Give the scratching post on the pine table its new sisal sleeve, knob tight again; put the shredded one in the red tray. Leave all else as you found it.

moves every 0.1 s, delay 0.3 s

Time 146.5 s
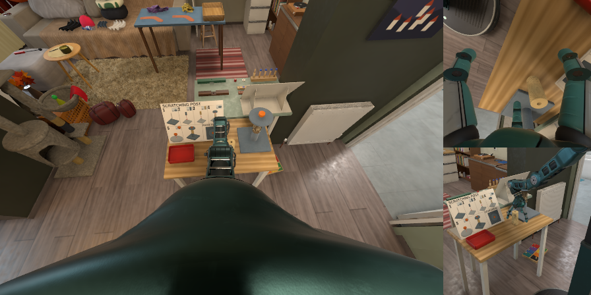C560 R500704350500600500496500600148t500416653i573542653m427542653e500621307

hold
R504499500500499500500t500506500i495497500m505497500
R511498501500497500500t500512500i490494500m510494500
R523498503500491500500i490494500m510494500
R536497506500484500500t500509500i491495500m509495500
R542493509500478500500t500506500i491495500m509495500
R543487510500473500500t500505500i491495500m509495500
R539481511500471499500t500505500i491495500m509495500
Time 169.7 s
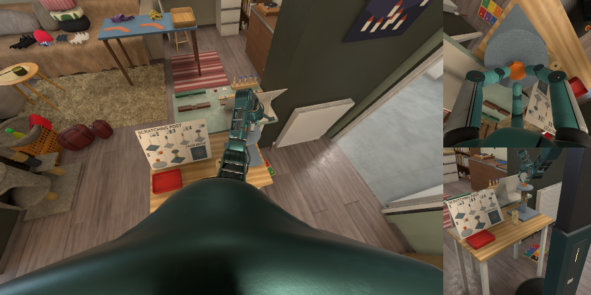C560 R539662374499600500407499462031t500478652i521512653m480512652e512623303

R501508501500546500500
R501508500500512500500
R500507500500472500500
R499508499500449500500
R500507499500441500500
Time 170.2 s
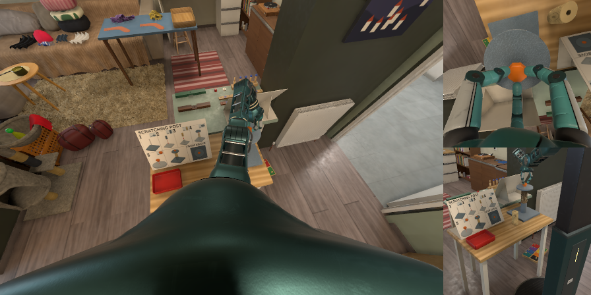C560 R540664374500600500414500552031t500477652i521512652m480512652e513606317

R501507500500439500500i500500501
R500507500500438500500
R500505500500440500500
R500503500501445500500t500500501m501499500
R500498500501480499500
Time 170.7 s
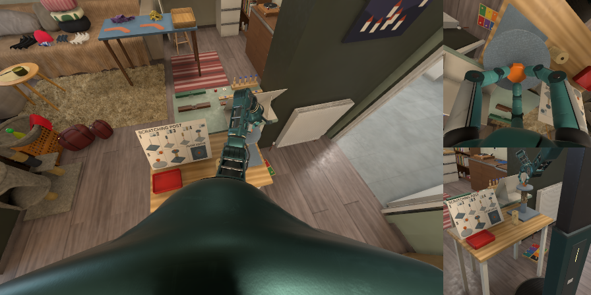C560 R540665375499600500408499460031t500477652i520512652m479512652e511621307

R500493500501521499500m502499500
R500492501501529500500
R499495501501515500500m501500500
hold
Rm499500500
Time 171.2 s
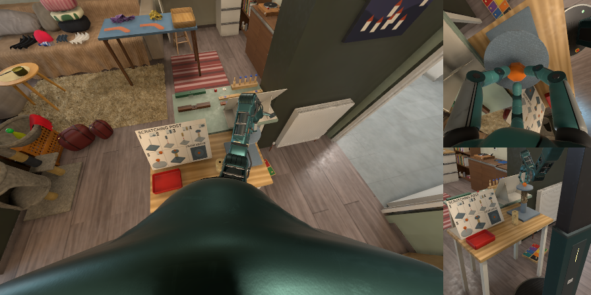C560 R540663374500600500426500433030t500477653i520512653m480511652e513626300

R501500500500501500500
R501500500499519500500
R500500500499543500500
R499500501500556500500
R500500501500559500500
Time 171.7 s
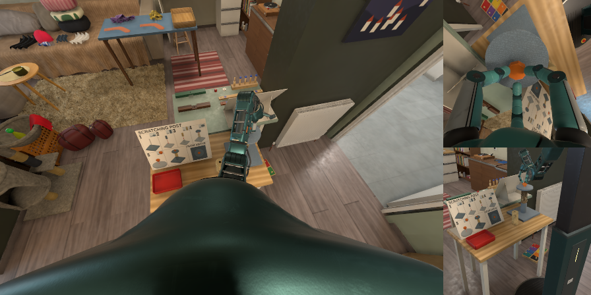C560 R540662374500600500419500441030t500477653i520512653m480511652e512625302

R500502501500556499500
R501506501499550499500
R501508500499528500500
R501508500500489500500
R499508499500458500500
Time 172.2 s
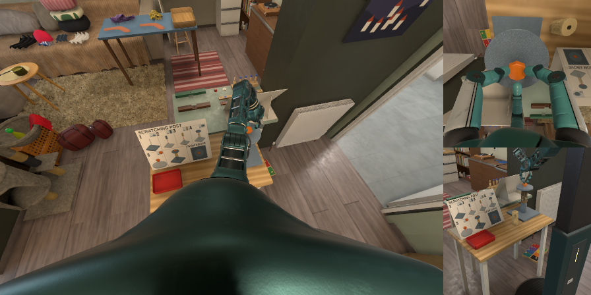C560 R540663374500600500407500536030t500477653i520512653m480512652e512612314

R500508498500444500500
R501508499500440500500
R501507499500439500500
R501506499500439500500
R501505499500441500500
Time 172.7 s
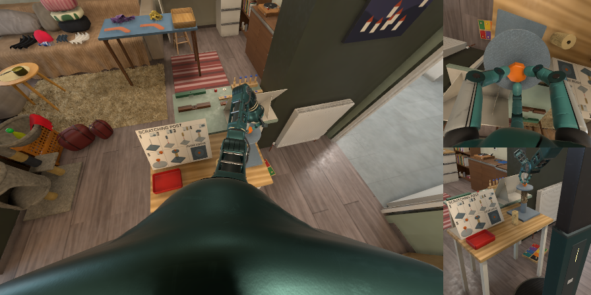C560 R540664375499600500400499492030t500476653i520511652m479512652e512616312

R501501499501459500500
R501496499501502500500t500501500
R500493500500539500500m501499500
R499494501500555499500
R499497501500559499500
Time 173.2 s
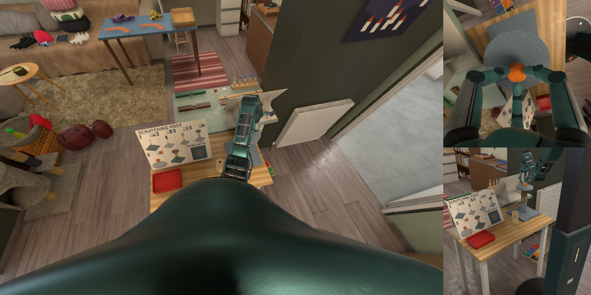C560 R540664374499600499442499419031t500476653i520512653m479512653e514627300

R500499501500560499500t500499500
R500500501500558499500
R501504500500552499500
R501508500500543499500
R501508500500509500500
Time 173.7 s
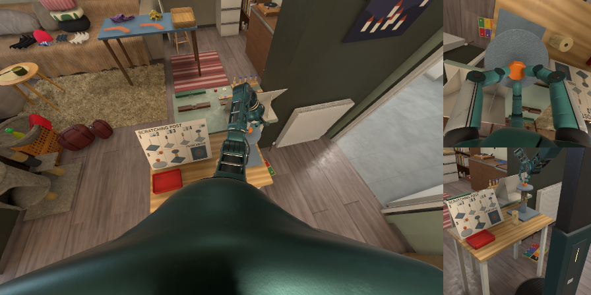C560 R540662374499600500400499508030t500477653i520512653m480511653e512617310

R500508500500471501500
R499508499500449500500
R500508498500441499500m499501500
R501508499499439499500t500501500
R502507499499439500500
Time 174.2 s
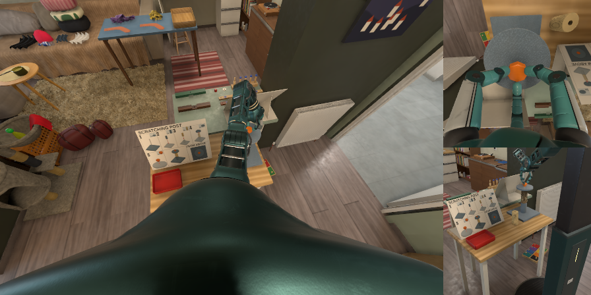C560 R540664375499600501403499524030t500476653i520512652m480511652e512610316

R502506499500441500500
R502504500501445500500t500502499
R501499500501480500500m500500501
R501493500501524500500i501501501
R500492501501549500500
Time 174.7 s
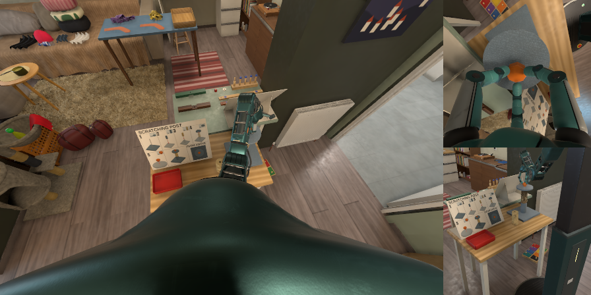C560 R540664375500600499433499426030t500476653i520511652m479512652e513625302

R499495501500557499500
R499498501500559499500t500499501
R500499501500560499500
R501503501500555499500
R501507501500550500500
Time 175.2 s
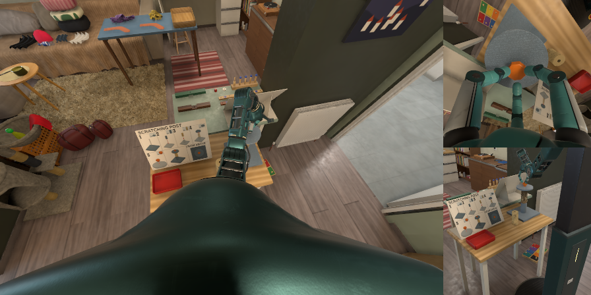C560 R540662374499600500403499475030t500477652i521512653m479512653e512622305

R501508500499529500500
R500507500499489500500
R499508500500458500500i499499500
R500508499500444500500m500500499
R501508499500439500500t500501499
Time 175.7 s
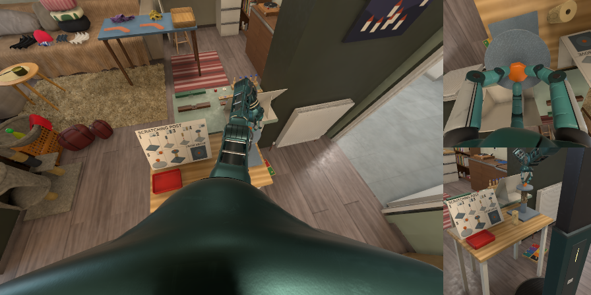C560 R540664374500600500412500548031t500476653i521512653m479512653e513605318

R502508499501438500500
R502507500501439500500t500502499
R501505500501441499500
R502502500501460499500
R502496501501503500500t500503500
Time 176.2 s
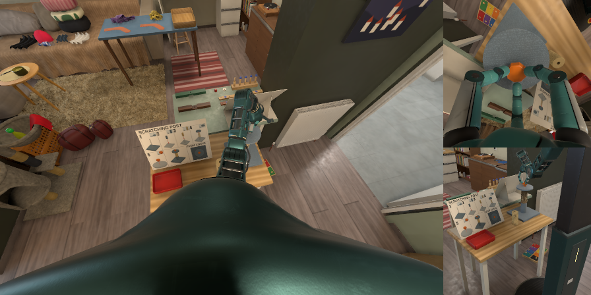C560 R540664375499600499413499450031t500475652i520511651m479512652e512622306

R501492501501539500500
R499493501501554500500t500501500
R499497500501559499500t500499500
R499499500500560499500
R500501501500558499500
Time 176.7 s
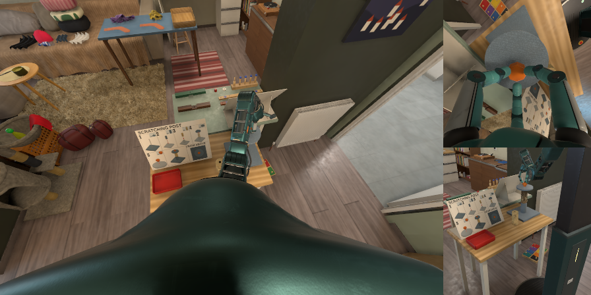C560 R540662374499600499417499445029t500478652i520512653m479512652e512625302

R501505501500552499500
R501508501500543500500
R500508500500509500500
R500507500500472500500
R500508499500449500500
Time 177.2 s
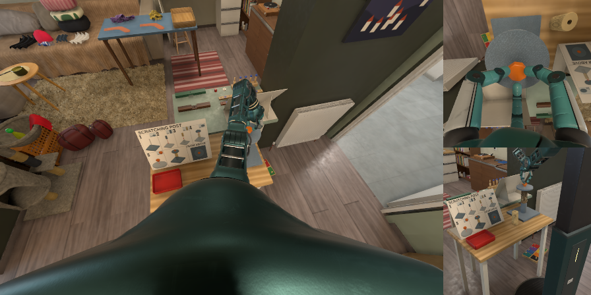C560 R540663374500600501410500543030t500477652i520512653m479512652e512610315

R501508499500441500500
R501507500500439500500
R500507500500439500500i501500501
R500506500500440500500m501499501
R500503500500444500500
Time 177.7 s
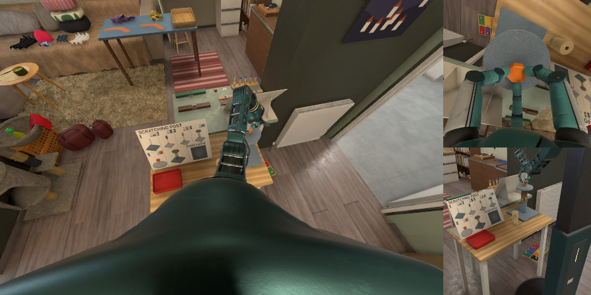C560 R540664375499600500402499481030t500477652i520511652m479512652e512618310

R500498500501480500500t500499501
R500493500501522500500m502499500
R500492500501529499500t500500501
R500495501501514499500m501500500
Rt500501500
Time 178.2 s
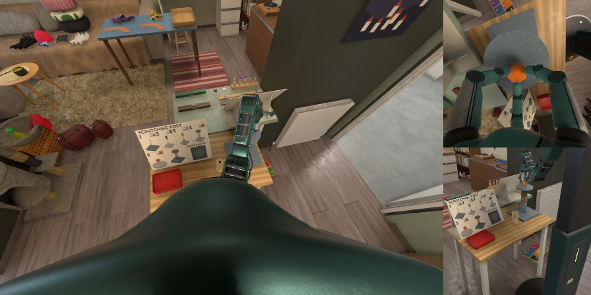C560 R540663374499600499436499423031t500476653i521512653m479512653e514626300

Ri500500499
R500500500500501500500t500500499
R499500500500520500500m499500499
R498500500499543500500
R498500501499556500500
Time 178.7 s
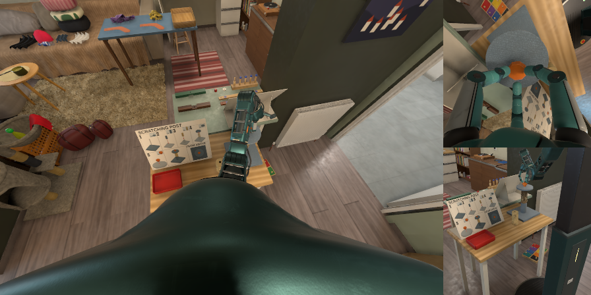C560 R540662374500600500422500438030t500477653i520512653m480511653e513625302

R499500501500559500500
R501503501500556499500
R502507501500550499500
R501508500500528500500
R500508499500488500500
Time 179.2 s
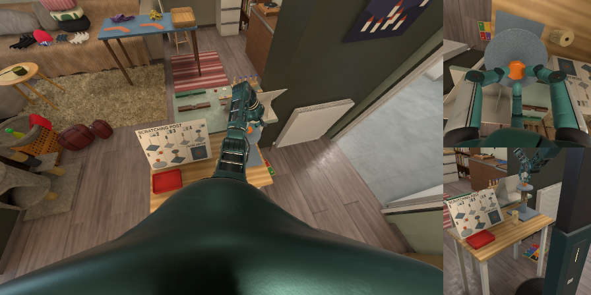C560 R539662374499600501402499518030t500477652i520512652m480512652e511615311

R499507499500456500500
R499507499499442500500
R500507499499439500500i500500502m500500501
R500507499500439500500
R500506499500440500500t500501501
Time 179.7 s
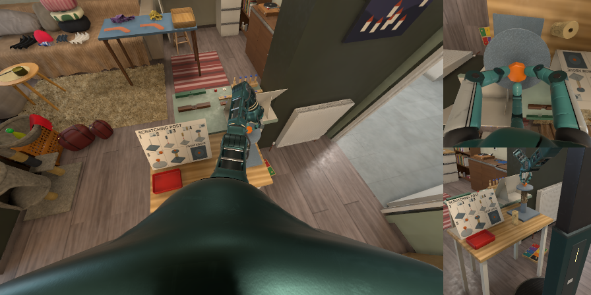C560 R540664375500600501401500512031t500476652i520512651m479512652e512612314

R500504499500441500500
R501501500501463500500m501500500
R501495500501507500500
R500493500500541500500
R499494501500555500500
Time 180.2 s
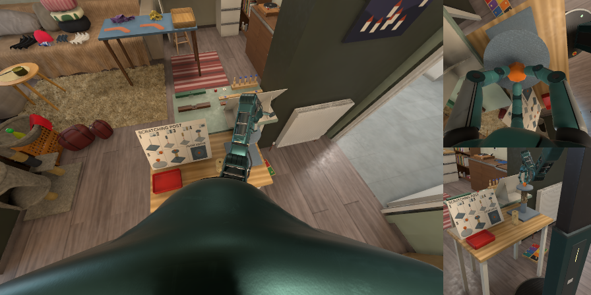C560 R539664375500600499440499420031t500477653i520512653m479512653e513626301

R499497500500559499500i500500499
R500499500500560499500
R500501501500557499500
R501505501500552499500
R501508501500541499500
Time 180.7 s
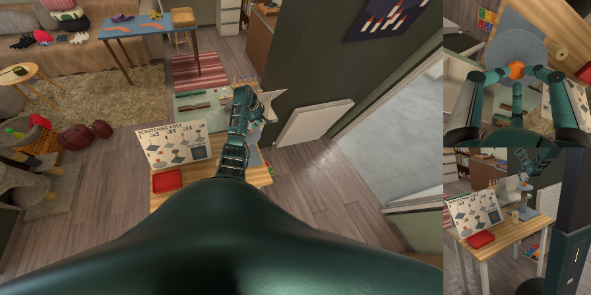C560 R539662374499600500401499488030t500477653i520512653m480512653e511620307

R501508500500504500500
R500508499499466501500t500499499
R499508498499446500500
R500507498500440500500
R501507499500439500500i500500501
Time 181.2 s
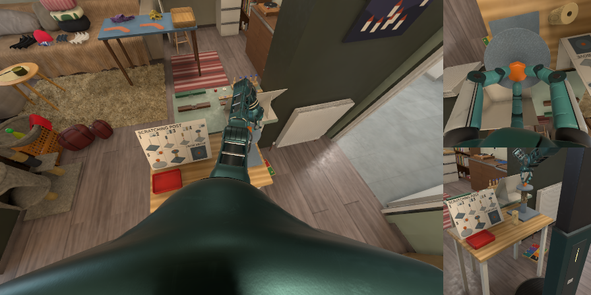C560 R540664375500600501408499539030t500477653i521512652m480511652e512607317

R501506499500439500500
R501505499500440500500t500500501
R501502500501449500500
R501497500501489499500
R501493500501530500500
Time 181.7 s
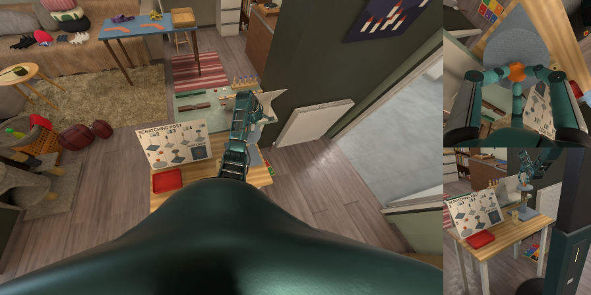C560 R539664375499600499422499438030t500476652i520512652m480512653e512624304

R500493501500552500500
R499496501500559500500
R499498501500560499500
R500500501500559499500
R501503501500555499500
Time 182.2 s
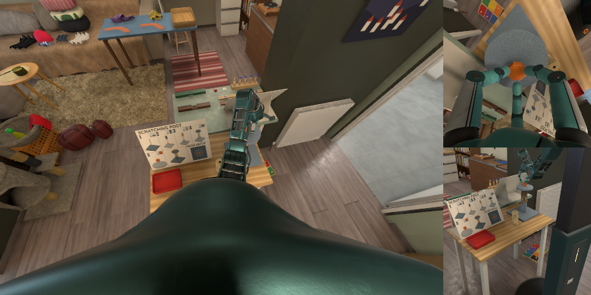C560 R539662374499600500409499458030t500476653i520512653m480512653e512624303

R501507501500549499500
R501509500499518500500
R500508500499476500500
R499508499500450500500
R500508499500441500500
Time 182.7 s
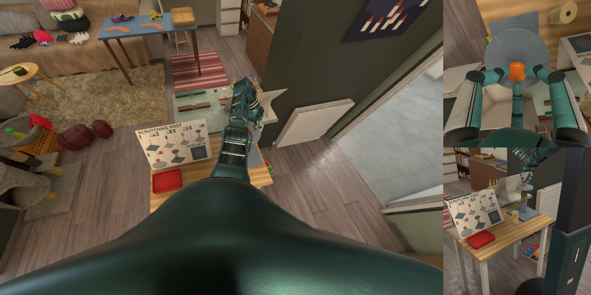C560 R540663374500600500414500551030t500476653i520512653m480512653e512606317

R501508499500439500500
R501508500500438500500t500502500
R501506500501440500500
R501505500501444500500
R501500500501476500500t500502499
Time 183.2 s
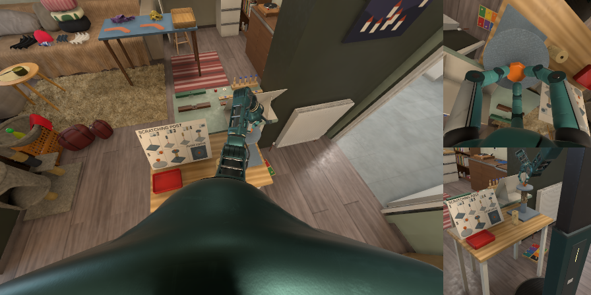C560 R540664375499600499408499462030t500476653i520511652m480512653e512620308

R501494501501520500500
R500493501501547500500
R499495501500557499500t500499500
R499498500500559499500
R500499501500560499500
